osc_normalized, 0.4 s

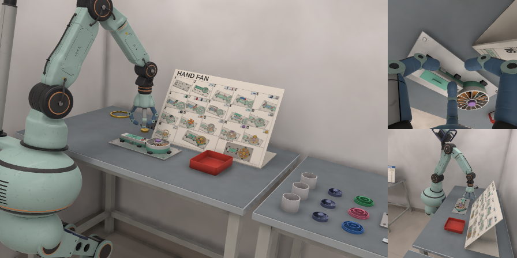R 379 -111 67, 0 -1 -100, 17 -99 1, 44, tips 0 -30 133, 26 15 133, -26 15 133. Base. Camera -1097 -1137 646, 84 44 -30, 49 -87 9

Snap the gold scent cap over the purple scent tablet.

[0.400, 0.311, -0.109, 0.000, 0.000, 0.000, 0.38, 0.000, 0.000, 0.000, 0.000, 0.000, 0.000, 0.000, 0.000, 0.000, 0.000, 0.000, 0.000]
